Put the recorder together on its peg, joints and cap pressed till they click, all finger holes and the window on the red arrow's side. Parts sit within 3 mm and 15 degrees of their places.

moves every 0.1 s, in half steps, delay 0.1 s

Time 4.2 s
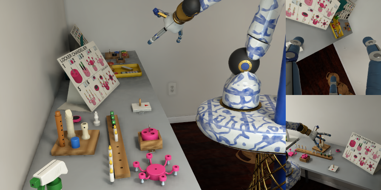C522 R519565591462551577572463559142t500418647i571541647m429541647e617504525

hold
R492496499500498503500t500506500i495497500m505497500
R477490499500496507500t500512500i490494500m510494500
R456480496501494512500t500511500i490494500m510494500
R437472493500490517500t500509499i491495499m509495499
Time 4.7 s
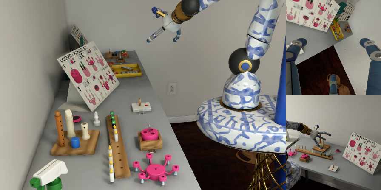C522 R515562591458549576572466561126t500429647i561535647m439535647e615503526

R419466488499486523500t500506500i491495500m509495500
R407460482497484527500t500505500i490495500m510495500
R402460475494482526500t500506500i490494500m510494500
R402462471494480526500t500507500i490494500m510494500
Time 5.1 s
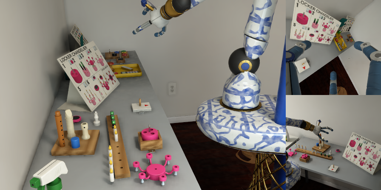C522 R498555588445543571571479567106t500436647i551530647m448530647e609502527

R404466467493478525500t500508500i490494500m510494500
R403468463492476523500t500508500i490494500m510494500
R404470457489476522500t500508500i490494500m510494500
R404474453488476521500t500508500i490494500m510494500
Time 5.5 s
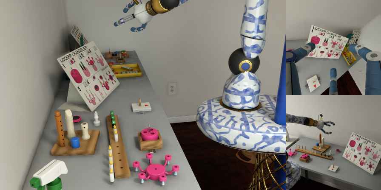C522 R474548579427536558561496579078t500447647i538522647m462522647e596500529

R407478447487474519500t500508500i495497500m505497500
R410482444484474516500t500511500i496498500m504498500
R411486438482472513500t500512500
R412492432481472511500t500504499i492496498m508496498
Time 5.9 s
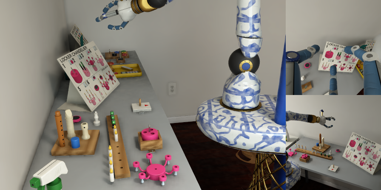C522 R457544569416533542548510587062t500458647i532519647m468519647e588500531

R418498431480472507500t500512496i481489493m519489493
R420504427478472503500t500503499i497498499m503498499
R423510424478472500500t500501501i507504502m493504502
R430518424478474496500e439514493
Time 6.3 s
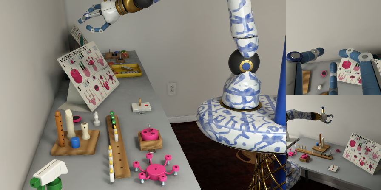C522 R439545554408534521530525592041t500466645i522513644m478513644e576501532

R435524424477476492500e436518479
R437532417478476486500e432522469
R445546421479478480500e431526470
R453556425480480478500e430530473
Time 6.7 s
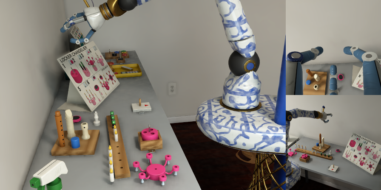C522 R426552537410543499517538591056t500464646i531518647m469518647e562505528

R459564431479484473500
R467572438481490469500
R473578448487494468500
R482582457490498465500
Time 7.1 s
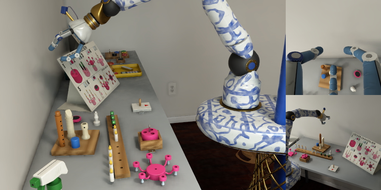C522 R418567523421559483517547586056t500464646i531518647m469518647e547512522

R489584466492502464500
R493584476495508465500
R496582483500512466500
R500578493503514466500
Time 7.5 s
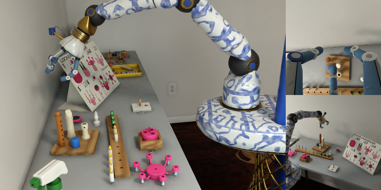C522 R416587516441579483534544583056t500464646i531518647m469518647e532526514

R503574500505516469500
R505566507508520473500
R505554507508518477500
R505538507509514484500
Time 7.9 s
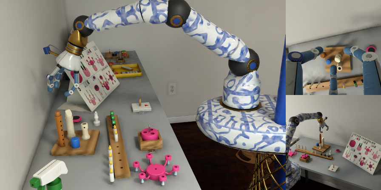C522 R417602516457590493552531579056t500464646i531518647m469518647e524537510

R505524507506510491500
hold
hold
hold
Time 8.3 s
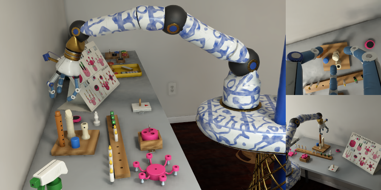C522 R417605517460592498557527578056t500464646i531518647m469518647e523540509

R512496496500498500500
R525492494502496499500
R543488492506486501500
R555486488510478500500
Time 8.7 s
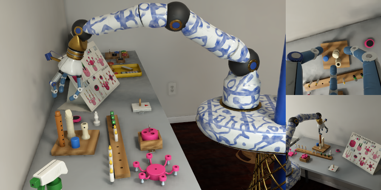C522 R421604517460592498555526579056t500464646i531518647m469518647e525537508

R559484486513472501500
R556486486513468501500
R552500488512472499500
R548512488509478499500
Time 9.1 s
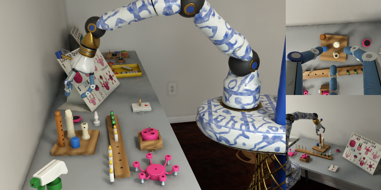C522 R433602514459591497537519591056t500464646i531518647m469518647e535526506

R531520493506486498500
R515522497
R503514500
R500506500
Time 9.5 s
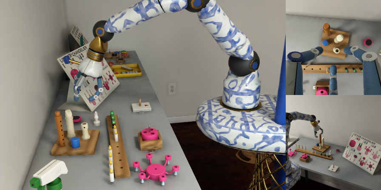C522 R438606513460592497529516594056t500464646i531518647m469518647e540522506

hold
hold
R497508507
R495520513503504498500
R493532517508512494500
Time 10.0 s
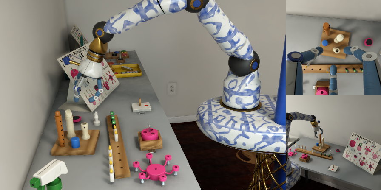C522 R438607513460592497530515594056t500464646i531518647m469518647e538523505

R493538517513522491500e475542461
R493538515515526490500e474552452
R494536509518528490500e476554451
R496534505519528492500
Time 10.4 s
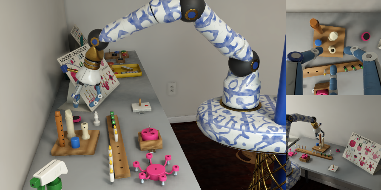C522 R437615517467594511544505589056t500464646i531518647m469518647e533533497

R498536501520528493500
R499540498518524495500
R497542500517520496500
R498538501510514498500
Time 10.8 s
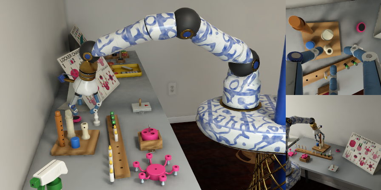C522 R436623518476593528560491579056t500464646i531518647m469518647e529545489

R500528500504508499500
R500514500
R500504500
hold
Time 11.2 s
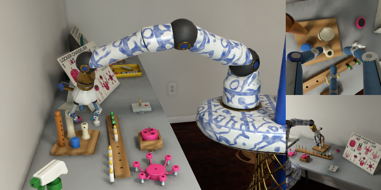C522 R436628518478592533564488576056t500464646i531518647m469518647e527548488

hold
R500512500t500505500i496497500m504497500
R499524498
R499538498t500505500i496497500m504497500
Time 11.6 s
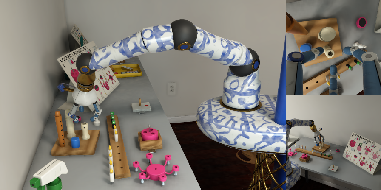C522 R436630518478592533564488576051t500467646i529517647m471517647e527548488

R500544500t500504500i496498500m504498500
R501540502t500504500i496498500m504498500
R500528500t500504500i495498500m504498500
R500514500t500504500i496498500m504498500
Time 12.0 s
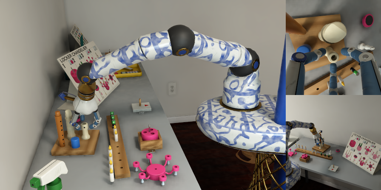C522 R436639518478592533564488576039t500473646i524514647m476514647e525553487

Rt500504500i496498500m504498500
Rt500504500i496497500m504498500
Rt500504500i496497500m504498500
Rt500504500i496497500m504497500
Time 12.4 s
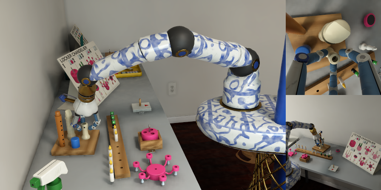C522 R436639518478592533564488576029t500478646i519511647m480511647e525553487

Rt500504500i495498500m504497500
Rt500504500i499500500m501500500
Rt500502499i496498498m504498498
Rt500504498i492495496m508496496
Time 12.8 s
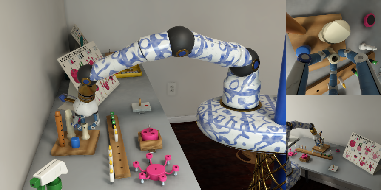C522 R436639518478592533564488576025t500481647i518510647m481511647e525553487

Rt500507496i488493494m512493494
Rt500508496
hold
hold
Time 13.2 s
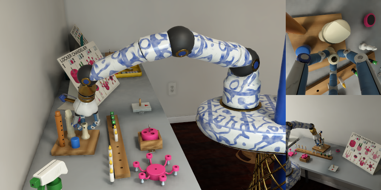C522 R436639518478592533564488576022t500481646i517509646m483510646e525553487

R500486500
R501468502502498499500
R506444508500492500500
R512430521500484500500
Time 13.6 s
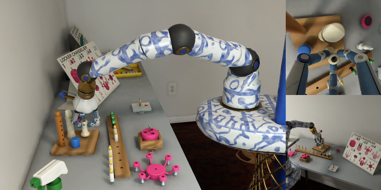C522 R436633518478592533562488577022t500481646i517509646m483510646e527549488

R525430539500474500500
R533440555500466500500
R541454566497462500500
R546466573497462500500
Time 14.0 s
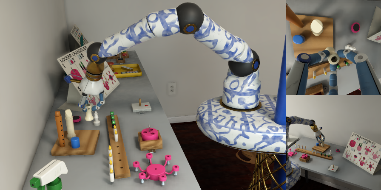C522 R443620529470592526543489589022t500481646i516509646m483510646e535532495

R547474575499462498500
R548478576499462498500
R548484576499464498500
R549486578499464498500
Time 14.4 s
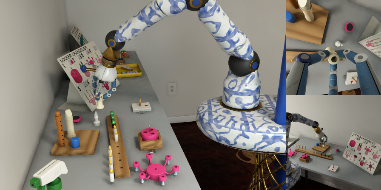C522 R452616542465592518520489597022t500481646i516509646m483510646e540521507

R548486576499462498500
R546488577498462497500
R548488579498462497500
R548488579497462500500
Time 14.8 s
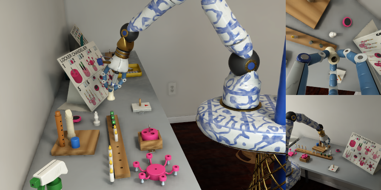C522 R463614561463593506490489599022t500481646i516509646m483510646e549511529

R548486579497462500500
R546486577499462498500
R546490577499462498500
R546492577499462498500
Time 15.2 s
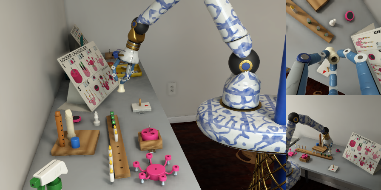C522 R472611575463593497466490594022t500481646i516509646m483510646e553509539

R548496579499462498500
R546500577499462498500
R546512577499464498500
R543522572499466498500
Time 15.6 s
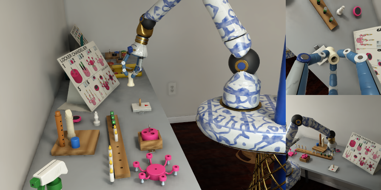C522 R482611591466593486442491581022t500481646i516509646m483510646e554511550

R534538556499470498500e479530546
R525548539499478498500
R514546520
R506532508
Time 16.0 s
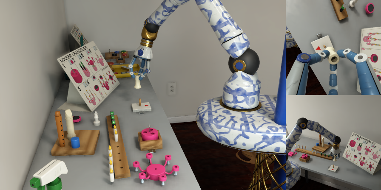C522 R489619602470593479428492569022t500481646i516509646m483510646e551517560

R500516500
hold
hold
hold
R503510491504500499500
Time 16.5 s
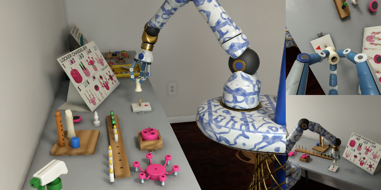C522 R489622602470593479428492569022t500481646i516509646m483510646e549518562

R505520482506500498500
R505526479508500497500
R505528482506500498500
R504528488
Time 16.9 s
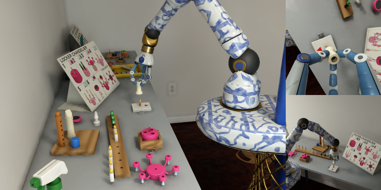C522 R489626599471594483427490568022t500481646i516509646m483510646e549518560

R501528494502500499500
R500526500
R500520500
R500510500
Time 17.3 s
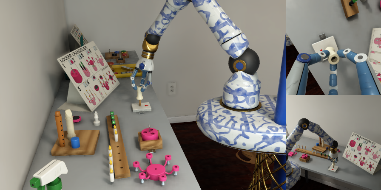C522 R490632598472595484427490568022t500481646i516509646m483510646e547519561

R500504500
R500500500
hold
hold
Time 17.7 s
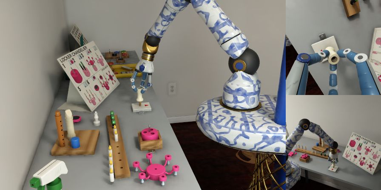C522 R490633598472595484427490568022t500481646i516509646m483510646e547520562

Ri491495496m511493495
R500504500
R500514500
R500522500
R500528500
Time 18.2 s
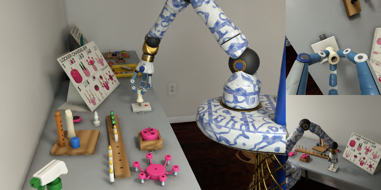C522 R490635598472595485428490568022t500481646i516509646m482509646e546520562

R500526500
R500520500
R500514500
R500512500
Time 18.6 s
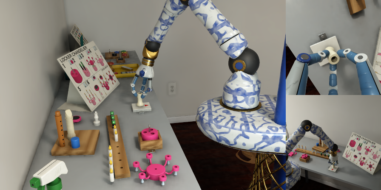C522 R490640598472595485427490568022t500481646i516509646m482509646e545523564

R500510500
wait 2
R500500500t500505498i493496497m508495496
Rt500502499i498498499m503498499
Rt500499500i501500500m499500500
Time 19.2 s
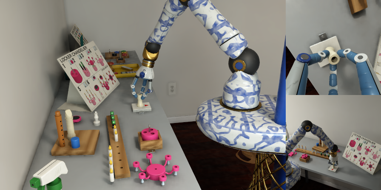C522 R490642598472595484427490568026t500480646i518510646m481511647e544523565

R500500500t500499500i501501500m499501500
Rt500498500i501501500m499501500
Rt500498500i502501500m498501500
Rt500494500i505503500m495503500
Rt500489500i510506500m491506500
Rt500485501i513508500m488507500
hold
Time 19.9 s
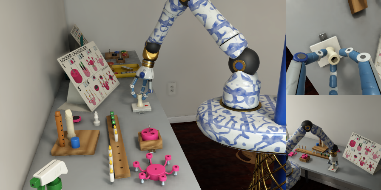C522 R490642598472595485427490568042t500471646i525514646m475515647e544523565

R500496500
R500482500
R499462498
R492436489501498502500
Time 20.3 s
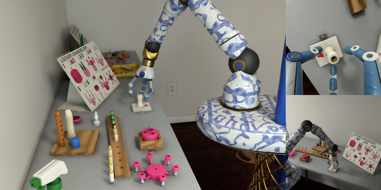C522 R490639598472595485428490568059t500462647i533519646m468519647e546521563

R480420475504496502500
R464424452507494503500
R448436432508492504500
R438452419511492505500
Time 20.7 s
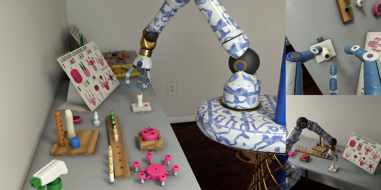C522 R486625592471595487426486566059t500462647i533519646m467519647e549516556

R435464414511492505500
R432472409509492506500
R433478410508492504500
R432480409509492503500
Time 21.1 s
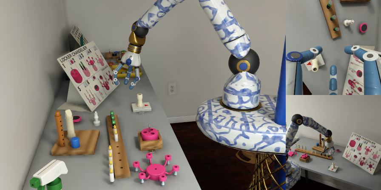C522 R472617575468594492423479560059t500462647i533519646m467519647e549512545

R430480410511492505500
R431480412509494506500
R434482412509494506500
R432482409511492505500
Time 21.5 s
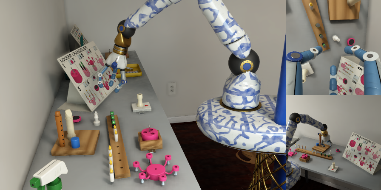C522 R457613556466594496421473555059t500462647i533519646m467519647e545513535

R432482409511492505500
R431480412511492505500
R430480410511492505500
R431482412511492505500e466536441
